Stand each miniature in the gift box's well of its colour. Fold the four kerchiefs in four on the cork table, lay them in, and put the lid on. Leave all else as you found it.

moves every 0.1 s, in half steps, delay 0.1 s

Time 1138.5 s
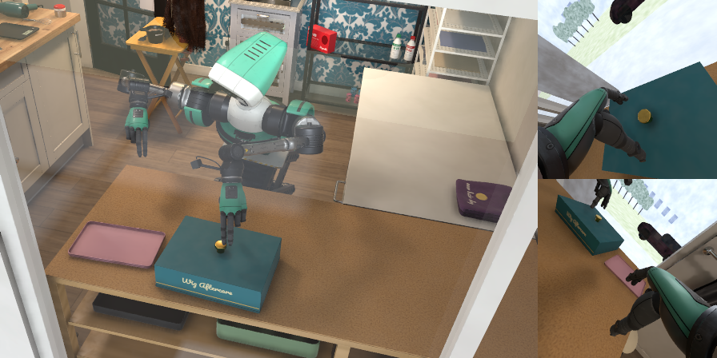C536 R408751636502598479510479403095t515492624i524601625m507602625r490540566l479539560e377744743 L486754541503600496496504600096t515512623i524395624m506394626r490460566l479461560e549724618

Rm500502500 L557492557501514502500
L557490557500514500500
L560492558500514500500
L560490558500512500500e585506528
L559492556501512502500e579506532
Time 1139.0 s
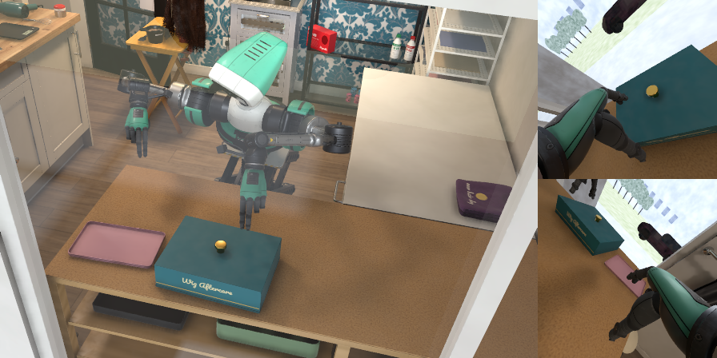C536 R408751636502598479510479403096t515488623i524606624m507606625r490540566l479539560e377744743 L500751555501600494508506600096t515512623i524394624m506394626r490460566l479461560e573724622

L557492557501514502500
L557492557502514501500
L559490556502514499500
L559490556500514500500
L558492559501514502500
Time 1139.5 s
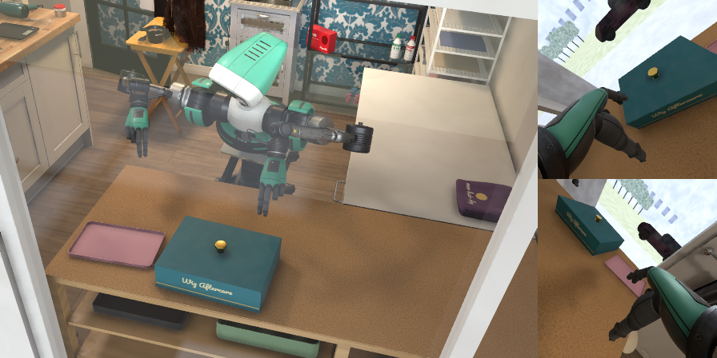C536 R408751636502598479510479403096t515488623i524606624m507606625r490540566l479539560e377744743 L515749569500600494519506598096t515512623i524394624m506394626r490460566l479461560e592728630

L557492557501514502500
L557490555501514502500
L554492552500512500500
L546494545500510500500
L534494534502508499500
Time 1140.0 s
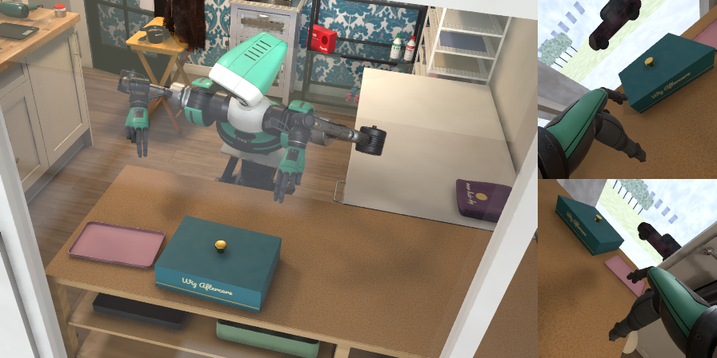C536 R408751636502598479510479403096t515488623i524606624m507606625r490540566l479539560e377744743 L529747582498600493529508595096t515512623i524394624m506394626r490460566l479461560e607737641

L525494524502506499500
L514498513
hold
L500500500
hold
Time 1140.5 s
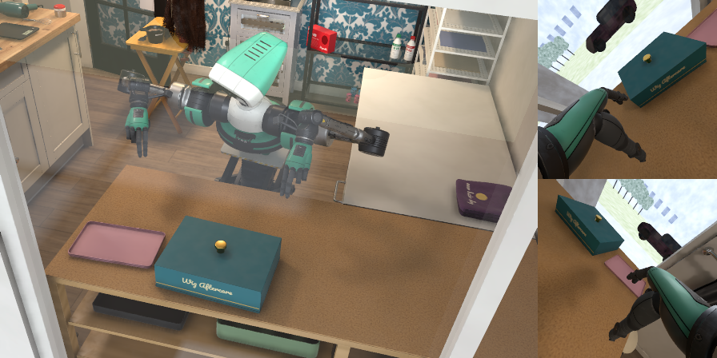C536 R408751636502598479510479403096t515488623i524606624m507606625r490540566l479539560e377744743 L533746586498600493532507594096t515512623i524394624m506394626r490460566l479461560e611740645

hold
hold
hold
R499498502
hold
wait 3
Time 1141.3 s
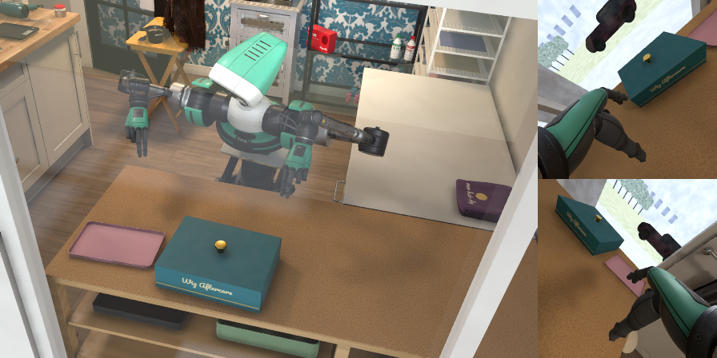C536 R408751637502598479510479403096t515488623i524606624m507606625r490540566l479539560e378744743 L533746586498600494532507594096t515512623i524394624m506394626r490460566l479461560e611740645

hold
hold
hold
hold
hold
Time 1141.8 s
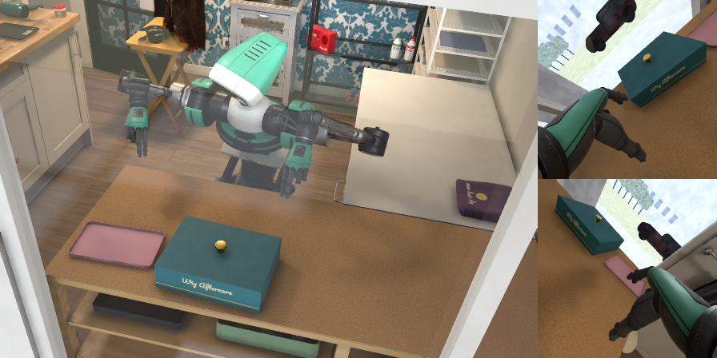C536 R408751637502598479510479403096t515488623i524606624m507606625r490540566l479539560e378744743 L533746586498600494532507594096t515512623i524394624m506394626r490460566l479461560e611740645

done
